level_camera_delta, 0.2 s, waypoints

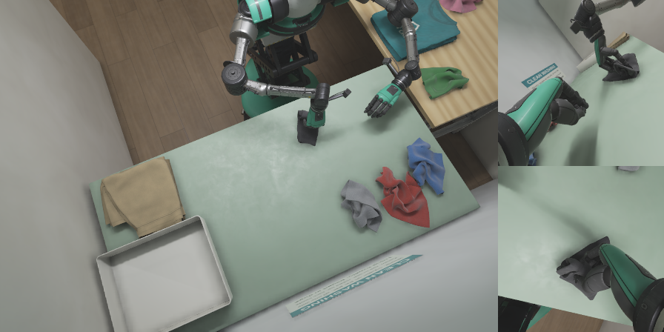R 252 1164 574, -13 83 55, 20 56 -80, 8, tips 16 39 123, 21 62 125, 3 61 125, -13 58 122, -28 58 109. L 475 1129 574, -41 82 -39, 60 57 57, 0, tips 12 -43 123, 22 -50 125, 3 -51 125, -12 -50 122, -27 -53 109. Base. Camera 1206, -2 96 29, 100 2 0

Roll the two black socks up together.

R498501496498507500492t503530485i499482493m501491496r500498499l500500500 L500500500t500498500i500501500m500500500r500500500l500500500
